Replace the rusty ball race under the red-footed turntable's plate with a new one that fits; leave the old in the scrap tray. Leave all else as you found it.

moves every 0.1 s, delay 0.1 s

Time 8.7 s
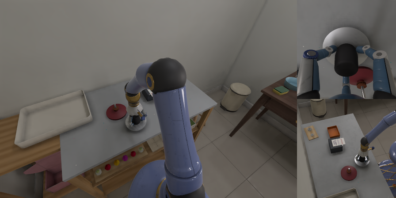C546 R484669367500600500400500493058t500463646i530520646m468517646e515551315

Rt500499501
Rm500501501
hold
Ri501500501
hold
R501494500t500499500
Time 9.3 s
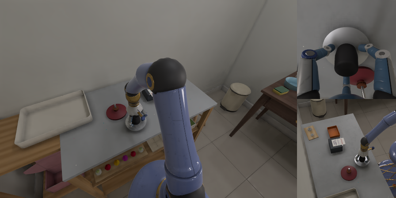C546 R484669367500600500400500493068t500459647i536522647m464521647e515551315

R501484500
R500473500
R500463499
R493462504t500505500i495497500m505497500
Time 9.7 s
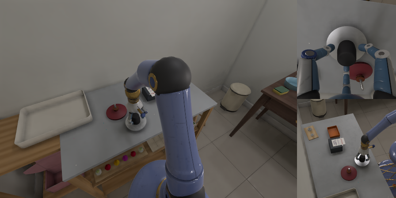C546 R485660367500600500400500493068t500458647i537522647m464521647e516549312

R480470513
R469482521t500505500i495497500m505497500
R463494525t500503499i496497499m504498499
R459500527t500511497i487492496m513492496
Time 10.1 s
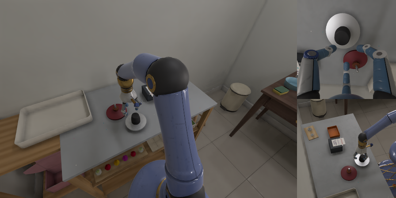C546 R475648374500600500400500493057t500463647i532519647m469518647e515549311

R458502528t500502499i497498499m503498499
R459502527t500507498i491495497m509495497
R462503525t500497502i505503502m494503502
R470505520
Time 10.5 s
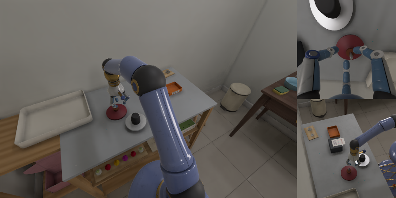C546 R457649386500600499400500493039t500470645i523513644m477513644e504561322

R481509513
R490509507
Rt500499500m499501500
hold
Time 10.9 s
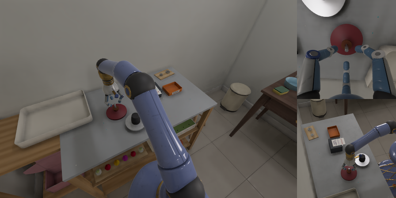C546 R449652391500600499400500493051t500467647i529517647m471517647e498570328

hold
hold
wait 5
R500501500
hold
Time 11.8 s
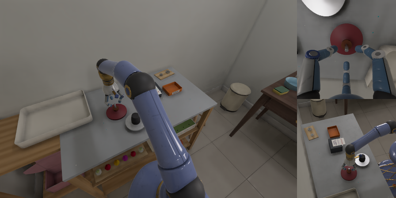C546 R449652391500600500400500493052t500466647i529517647m470517647e498570328

hold
hold
R500509500
R500519500
R500525500
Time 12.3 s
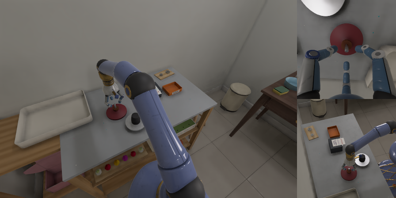C546 R449654391500600500400500493052t500466647i529517647m470517647e497570329

R500526500
R500523500
R500517500
R500509500
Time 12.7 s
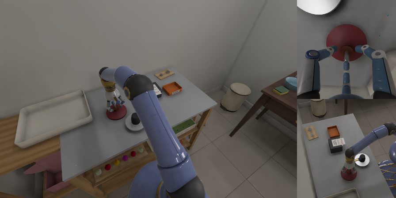C546 R449665391500600500400500493052t500466647i529517647m470517647e496574331

hold
hold
Rt500503500i497498500m502499500
Rt500509500i492496500m507496500
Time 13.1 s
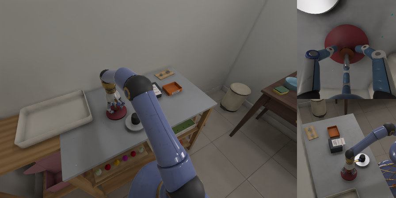C546 R449667391500600500400500493052t500466647i529517647m470517647e496575331

Rt500509500i493496500m508496500
Rt500508498i490494497m510494497
Rt500501500i498499500m501499500
Rt500506498i493496497m506496498
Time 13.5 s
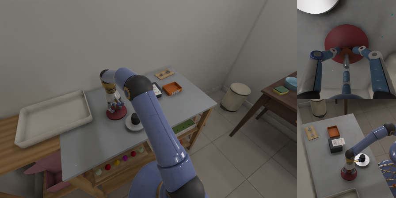C546 R449667391500600500400500493036t500474647i522513646m477513646e496575331

Rt500517493i481489490m519490491
Rt500526487i470482481m530483482
Rt500527486i469481479m531482479
Rt500525487i470482480m530483480
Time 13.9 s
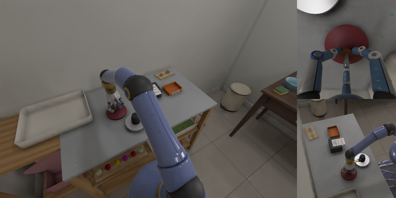C546 R449667391500600500400500493033t500476646i521513646m479512646e496575331

Ri470482481m529483481
Rm529484482
Rt500524488i471482482
R500498500
R500488499
R500478499
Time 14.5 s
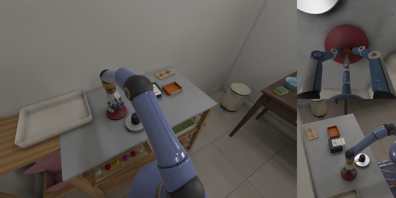C546 R449667391500600500400500493033t500476646i521512646m479512646e496575331

R500471500
R502467499
R513467495
R525471490
